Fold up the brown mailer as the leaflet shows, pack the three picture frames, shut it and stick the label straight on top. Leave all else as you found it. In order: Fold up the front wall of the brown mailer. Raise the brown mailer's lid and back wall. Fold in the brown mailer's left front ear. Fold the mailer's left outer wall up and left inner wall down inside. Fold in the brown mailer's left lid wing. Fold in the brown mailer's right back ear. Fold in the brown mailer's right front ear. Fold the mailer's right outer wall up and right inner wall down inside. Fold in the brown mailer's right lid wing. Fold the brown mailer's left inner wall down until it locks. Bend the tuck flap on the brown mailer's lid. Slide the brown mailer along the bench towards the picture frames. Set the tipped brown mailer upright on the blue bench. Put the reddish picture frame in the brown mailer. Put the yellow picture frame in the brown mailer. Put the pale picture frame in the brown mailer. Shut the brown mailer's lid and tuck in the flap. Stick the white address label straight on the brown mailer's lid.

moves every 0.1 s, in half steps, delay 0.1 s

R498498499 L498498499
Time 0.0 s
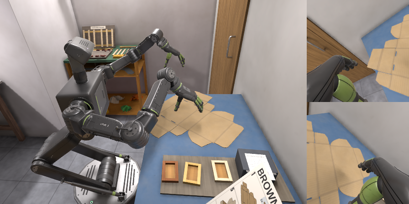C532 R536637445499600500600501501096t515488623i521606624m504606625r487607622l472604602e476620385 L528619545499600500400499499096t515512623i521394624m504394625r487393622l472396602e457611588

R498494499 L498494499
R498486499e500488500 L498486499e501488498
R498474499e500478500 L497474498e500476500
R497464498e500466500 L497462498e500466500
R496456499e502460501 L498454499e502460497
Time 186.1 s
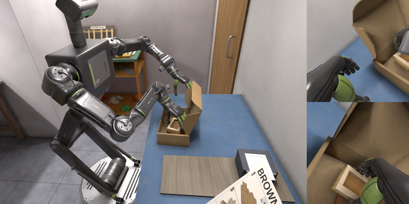C532 R522662448498600491590498457073t514502624i521590625m504590625r487590621l473589609e461623397 L535646496501597475414514549070t515496624i521411626m504411625r488410622l473410609e478590586

R491466499
R481432499t501502500i500499500m500499500r500499500l500499500
R477416484506492499500
R475418466510484500500e499466438
R475424444513476502500l499503499e489450410
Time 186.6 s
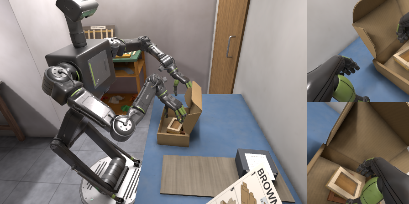C532 R519649446499600494592499460071t515504624i521590625m504590625r487590621l474588609e462620394 L535646496501597475414514549070t515496624i521411626m504411625r488410622l473410609e478590586

R477428431515470503500e473454401
R479430428518468502500e456466405
R481432429518468502500e449472412 L498498499
R481430429516468501500 L510484492497510505500
R481432429516468501500 L528468480495524511500
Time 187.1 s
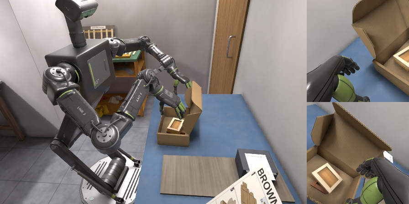C532 R513630429497600508599504487070t515504624i521590625m504589625r487590621l473589609e453610370 L535646496501597475414513550070t515496624i521411626m504411625r488410622l473410609e478590586

R481432429519466501500 L538456473493532514500
R482434427518468502500e448482452 L539454468493534514500
R489440432518468502500 L536454469493534514500
R497450440518468502500 L535454470491534513500
R512466450518468502500 L536454472491534513500
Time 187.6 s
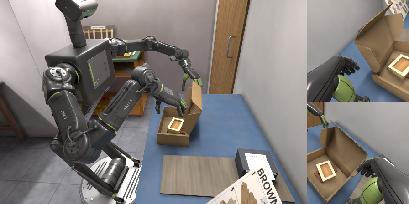C532 R510613411491597522598505518070t515504624i521590625m504589625r487590621l473589609e440603355 L545635489480594472431507572070t515496624i521411626m504411625r488410622l473410609e488589578

R530484463518466502500 L538456470491534513500
R550506476516466501500 L538456470491532513500
R566522485517468500500 L535458470493532514500
R575534493517468500500 L522470481496522509500
R580538497516470501500 L507488493498508503500
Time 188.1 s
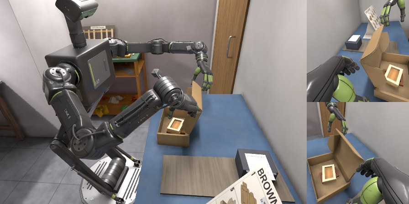C532 R522613404481592534588501548070t515504624i521590625m504589625r487590621l473589609e444603358 L555624480460587473455506589070t515496624i521411626m504411625r488410622l473410609e501590558

R569534501512474501500
R554526503510480500500 L495498504
R546524500508482498500
R543522498508484498500
R526514498
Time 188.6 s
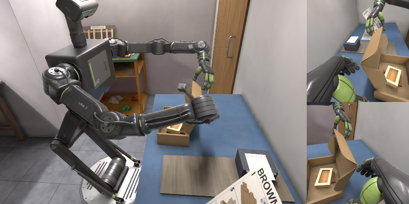C532 R539622404472588539575495565070t515504624i521590625m504589625r487590621l473589609e462598373 L555623481459587473456506589070t515496624i521411626m504411625r488410622l473410609e503589555

R506506499500498500500
hold
hold
hold
hold
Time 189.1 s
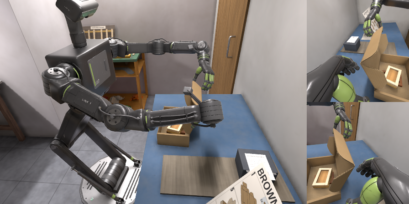C532 R541623404471587540574494567070t515504624i521590625m504589625r487590621l473589609e466594378 L555623481459587473456506589070t515496624i521411626m504411625r488410622l473410609e503589556

hold
R496498499
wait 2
R506498533 L496498463502500501500
R515500566501500503500 L494500431503500502500
R513502577 L488502422
R504500568499502502500 L480500433e510500468
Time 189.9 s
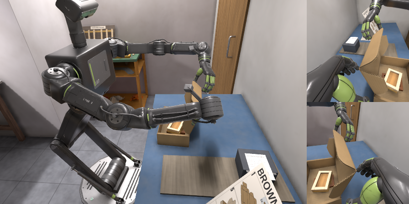C532 R543623411470587540574495567070t515504624i521590625m504589625r487590621l473589609e468594381 L555624473458587474456505589070t515496624i521411626m504411625r488410622l473410609e505590551

R490500561499502497500 L468498444498500499500e505496486
R475496554502500494500 L458496459496502495500e498504503
R460500538503496485500t500501501 L449498479493504485500e487514530
R448502527504494476500 L442502492487504479500e478518550
R440508520504492473500e445556460 L438508501487506477500
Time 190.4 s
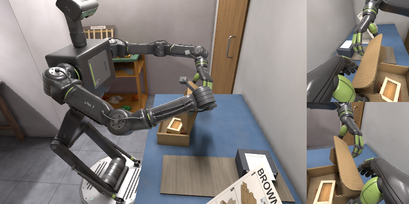C532 R539624426476589540572489568072t515503624i521590625m504589625r487590621l473589609e462607378 L545624460463589472458511590071t514497624i521411626m504411625r488410622l473410609e503591554

R441514515502490472500e444550464 L439516504487510477500
R444522515503490475500t501502500 L445522506487510477500t501498501
R448530513504488476500t500504500i500497500m500499500r500494500l499497500 L448530508487510479500
R453536509506488477500t500510500i500494500m500497500l499497500 L453534509488510482500
R455542506508488481500t500514500i500492500m500496500l499498500 L457540509487512484500r500504500l500501500
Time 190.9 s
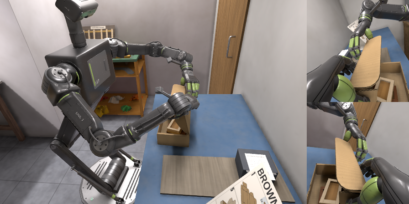C532 R526629430493591541563472573071t515504624i521590625m504589625r487589621l473588609e449618372 L532629462478591465468528591071t515497625i521410626m504411625r488410622l473410609e497596564

R460546502507488486500t499508500i500495500m500498500l499501499 L463544511486512488500t500492500i500504500m500502500r500506500l500504500
R464550500505486489500t499503500i500495500m500498500r500498500l500497500 L468548512490514490500t500488500i500506500m500503500l499501500
R471554497497480493500t499497500i500499500m500501500r500499500l500501500 L472548512500518493500t500493500i500503500m500501500r500499500
R477550494491476499500t500494500i500502500m500503500r500502500l500504499 L478546511508522496500t499504500i500497500m500496500r500493500l499493498
R486532495492484502500t500493500i500504500m500505500r500505500l499507498 L488528507508516498500t499511499i500493500m500492500r500490500l500491497
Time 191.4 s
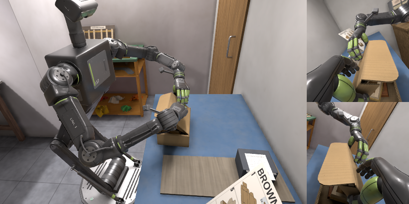C532 R516640431499590544549462578060t516511625i521587625m504586625r487583621l474579612e438627371 L523641465484590459484538591061t516489625i521413625m504413626r488415622l473416611e490604569

Rt500493500i500505500m500506500r500507500l499507498 L496510502t499512499i500493500
Rt500491500i500506500m500506500r500510500l499508498 Li500495500l499493497
Rt499492499i500505500r500507500 Lt500503500i500499500l499494498
Rt500497499i500504500l499508497
Rl499507498 Lt500499500
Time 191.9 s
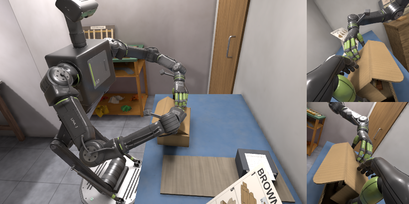C532 R515645430496591541543465583081t515499625i520596625m504594625r487594621l473589609e439627371 L522645466482591464490535593082t515502624i521404625m504405626r488405622l473408608e490605568

Rt500501500
R492496497501504498500t500506501i501497501m500499500r500494500l500499500
R479488485509516494500t500521501i500488502m500495500 Li500501500
R465484476516528491500t502535498i500481502m500491500
R461480476517532490500t502536495i500480500m500490499r500499500 Li500502500
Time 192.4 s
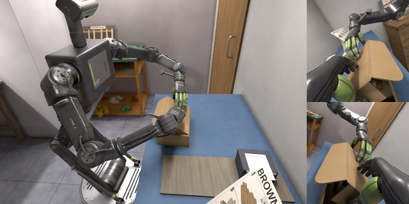C532 R512643428502589545549460578067t515510625i521592626m504591625r487590621l473592608e430630368 L522645466481591463490535593082t515502624i521404625m504405626r488405622l473404607e490605568

R462478481511532495500t502516498i500489500m500496500
R463476494498528506500t500505498i500487497m500490499r500488500l500488501
R465472505487526515500t500498500m500489500r500483500l500483501 Li500503501
R466470511482526519500t499495501i501494499r500485500l500485500
R467470513480526518500t500496501r500491500l500492500 L512496501501502498500t500508500i501493501m500491500r500491500l499493496
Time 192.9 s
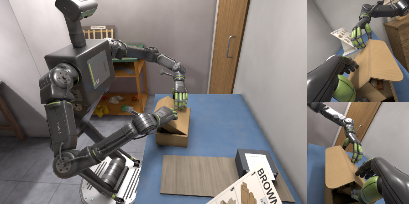C532 R504638426512589544567460562032t515530623i520575625m504577624r487579622l473580609e418629362 L521645465481591464490535593081t515502624i521405625m504405626r488405622l473404607e490605568

R469474517482526519500l500496500 L544488503506504495500t500511499i500492500m500488500r500488500l499492496e523486477
R482482526484528520500t500485501i500509501m500508501r500511500l500511500 L574486502512506489500i500492499
R503494548488530518500t501473501i500521500m500518501r500516501l500521499 L586496488519508484500i500495499l500495497
R511498544494522513500t502473499r500516500 L559504485515508486500
R506498523t504481498i500509499r500511499l500508498 L524500493507504493500
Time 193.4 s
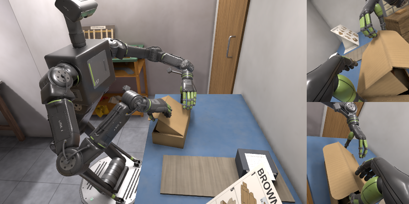C532 R499633433504596526588484545068t512504625i521588626m504586626r487583622l473590609e429626363 L537644464488596473498527596096t515512623i521394624m503394626r488393622l472397603e499602557

R500498507500502500500t505491499i500500499 L501498503502500497500l499498499
R495498504t504497499i500498500r500503500
Rt500506501l499503499
Rt498509501i500498501 L498498499
Rt498509502
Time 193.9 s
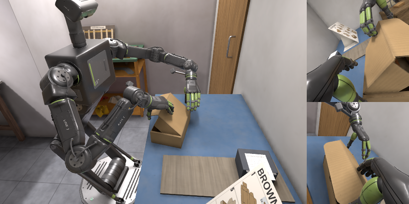C532 R500633434504597526589485543084t517493623i521593625m504591626r487592622l473590609e429626364 L538644465490596475500525597096t515513623i521395624m503394626r488393622l472396602e499602557

R501498506500502500500t499508501i501496501 L503498499501500498500
R504498512499504502500t500507501 L511500498504502498500
R512504528497512505500t501508501 L526506486510504492500
R524514543495524511500 L548514470517508485500
R529520549495532514500t502507501i500498500 L545526448520510482500
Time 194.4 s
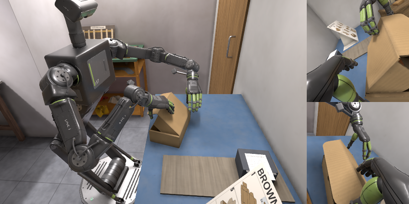C532 R501633437504597525591486540076t514500624i521591626m504591626r487592622l473592608e432627366 L541645463492597479501521598096t515513623i521395624m504394626r488393622l472396602e501601553

R528522544495536514500 L523536428520510482500
R518518530496528509500t502507501 L500544415519510484500
R509510516497514505500t503509501 L491544411517508482500e513498410
L479536432512506486500
R503506502t503510501 L466520472
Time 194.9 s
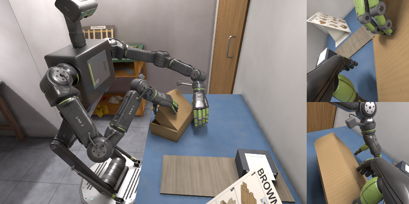C532 R506637445500598522598496518077t514499624i522592625m504591626r487592622l473592608e442630378 L547656445505600497513503599096t515513623i521395624m504394626r488393622l472396602e507601529

R512514503501504496500i499497500 L466510501
R529526503500510486500t502510501
R540532501501512488500 L495500504500500500500
R540528498499506502500t500510501i499499500
R533518498497500508500 L498500499500500500500
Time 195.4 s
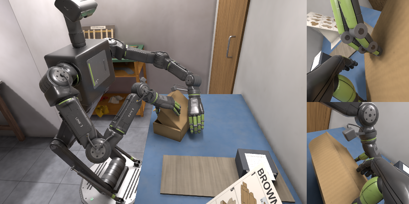C532 R511641445507597523599490513076t517500624i521590625m504591626r487592622l473592608e440633379 L542659441509600499514500599096t512513623i521395624m504394626r488393622l472396602e507601529

R523512499t498513501 Lt507499501
Rt497514501 Lt511499501
Rt496514501 Lt513499502
R512514503t495515501i500500501 Lt514500501
R507512500496498502500t495503503i500512501m500511500r500510500l500508496 Lt515500501
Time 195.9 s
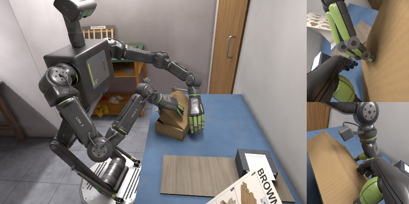C532 R513642445505597523599492513077t518499624i520591625m504591626r487592622l473592608e442632380 L542659441509600499515500599096t507512622i521395624m504394626r488393622l472396602e507602529

R497506493496488502500t494497502i500517498m500515500r500512500 L498500499t517499502
R496502488497478505500t494498500i501515496 L501500498499504502500t517499502
R500502486495472511500t494502500i501505499r500507500l499506497 L503500502500514500500t516499501
R502498482493472517500t494502500r500504500l499506497 L503502507500522500500t513499501
R500490490491474523500i500498501l499506497 L504500508500526500500
